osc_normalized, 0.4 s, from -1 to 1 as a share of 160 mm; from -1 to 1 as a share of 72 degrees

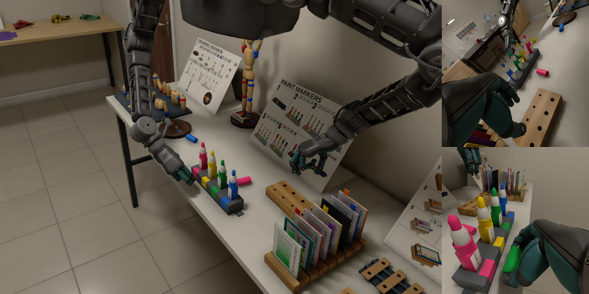R 126 -68 850, -49 13 -86, 26 97 0, 47, tips 15 13 125, 23 74 125, 6 76 125, -10 40 59. L -80 271 962, -1 0 -100, -71 71 0, 41, tips 15 -19 124, 23 -75 125, 7 -75 125, -10 -41 66. Base. Camera 683 706 1585, -57 -62 -54, -74 67 1

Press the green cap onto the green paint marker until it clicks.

[-0.197, -0.265, 0.378, 0.000, 0.000, 0.000, 0.34, 0.000, 0.000, 0.000, 0.000, 0.000, 0.000, 0.000, 0.000, 0.000, 0.000, 0.011, -0.019, 0.000, 0.000, 0.000, 0.000, 0.000, 0.000, 0.15, 0.000, 0.000, 0.000, 0.000, 0.000, 0.000, 0.000, 0.000, 0.000, 0.000, 0.000, 0.000, 0.000, 0.000, 0.000]
